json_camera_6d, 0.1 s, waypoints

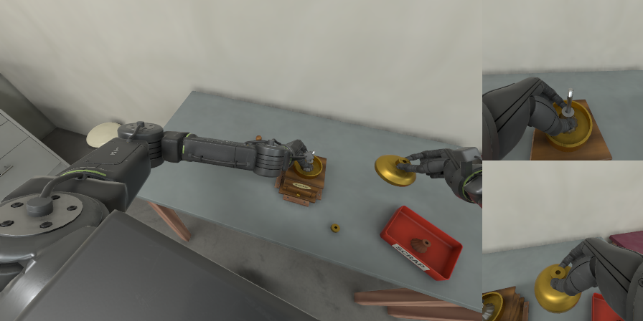R 377 5 454, -41 4 91, 77 -52 37, 9, tips 13 24 104, 13 54 105, 5 38 53, -8 35 48, -18 35 43. L 201 1 600, 67 49 56, -12 81 -57, 11, tips 13 -23 104, 13 -54 105, 6 -38 53, -9 -36 47, -19 -35 43. Base. Camera 625, 0 -58 -81
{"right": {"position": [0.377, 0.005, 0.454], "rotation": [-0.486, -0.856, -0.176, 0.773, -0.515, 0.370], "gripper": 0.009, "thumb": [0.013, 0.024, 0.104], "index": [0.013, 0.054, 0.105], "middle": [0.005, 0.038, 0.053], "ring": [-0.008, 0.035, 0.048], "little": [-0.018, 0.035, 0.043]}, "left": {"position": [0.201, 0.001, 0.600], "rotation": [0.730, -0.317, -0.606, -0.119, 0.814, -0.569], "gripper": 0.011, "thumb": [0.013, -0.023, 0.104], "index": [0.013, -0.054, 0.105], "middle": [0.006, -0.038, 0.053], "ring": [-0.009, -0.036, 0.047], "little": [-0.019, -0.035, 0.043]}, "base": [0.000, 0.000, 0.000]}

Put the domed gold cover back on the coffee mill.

{"right": {"position": [0.376, 0.005, 0.453], "rotation": [-0.479, -0.861, -0.174, 0.781, -0.508, 0.364], "gripper": 0.000, "thumb": [0.014, 0.035, 0.101], "index": [0.015, 0.043, 0.102], "middle": [0.005, 0.038, 0.053], "ring": [-0.008, 0.035, 0.048], "little": [-0.018, 0.034, 0.043]}, "left": {"position": [0.201, 0.000, 0.599], "rotation": [0.729, -0.317, -0.606, -0.119, 0.814, -0.569], "gripper": 0.013, "thumb": [0.013, -0.021, 0.104], "index": [0.013, -0.055, 0.105], "middle": [0.006, -0.038, 0.053], "ring": [-0.009, -0.036, 0.047], "little": [-0.018, -0.034, 0.043]}, "base": [0.000, 0.000, 0.000]}
